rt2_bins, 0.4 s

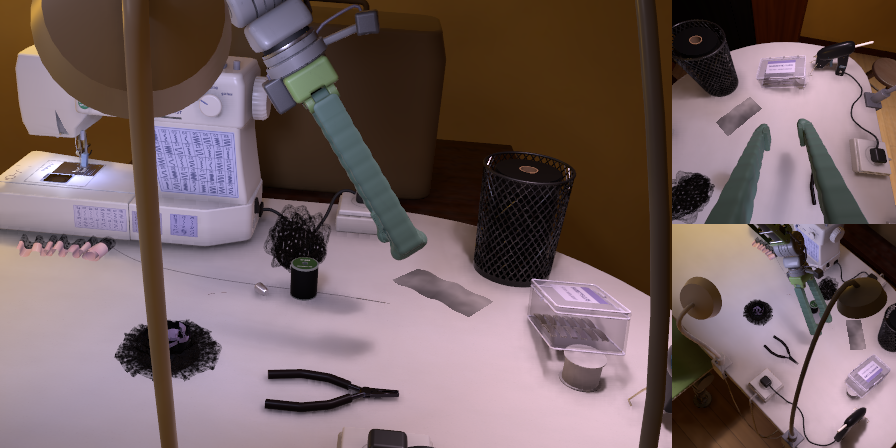R 561 -549 147, -2 -56 -83, -96 -22 18, 51. Camera -264 -515 524, 91 4 -41, 7 -100 6

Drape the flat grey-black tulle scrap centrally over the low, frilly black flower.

0 171 98 99 135 103 164 189
